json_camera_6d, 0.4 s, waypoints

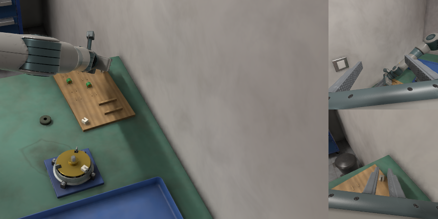R -234 -182 1780, 13 -7 99, 96 27 -11, 25. L -506 -486 1468, 94 35 -8, -29 61 -73, 128. Camera 1222, 12 -70 -71
{"right": {"position": [-0.234, -0.182, 1.780], "rotation": [0.264, -0.959, -0.100, 0.956, 0.274, -0.106], "gripper": 0.025}, "left": {"position": [-0.506, -0.486, 1.468], "rotation": [0.204, -0.710, -0.674, -0.290, 0.614, -0.734], "gripper": 0.128}}

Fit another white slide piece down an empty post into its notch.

{"right": {"position": [-0.238, -0.163, 1.798], "rotation": [0.265, -0.959, -0.099, 0.956, 0.275, -0.107], "gripper": 0.025}, "left": {"position": [-0.506, -0.486, 1.468], "rotation": [0.203, -0.710, -0.675, -0.290, 0.614, -0.734], "gripper": 0.128}}
